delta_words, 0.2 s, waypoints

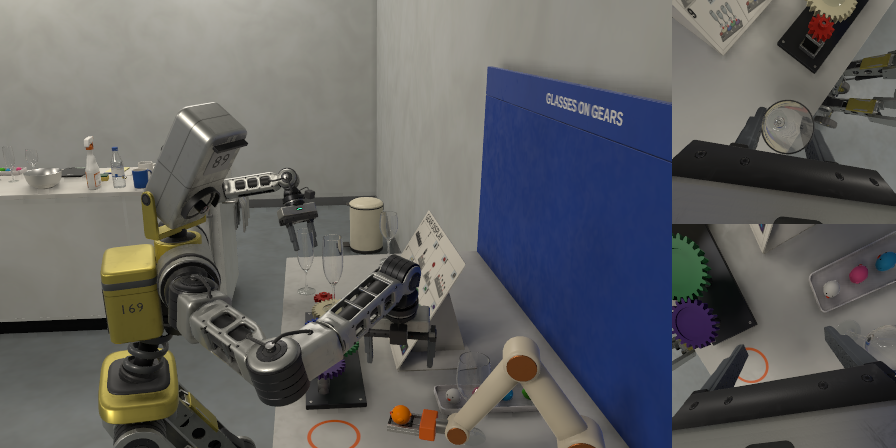R 115 627 1055, 4 97 25, 99 0 -17, 107. L -103 616 1691, 24 87 -44, -88 1 -47, 49. Base. Camera 769, -1 31 95, 100 2 0

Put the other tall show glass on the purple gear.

L up 3 tipaway 0 close 2 B500500500
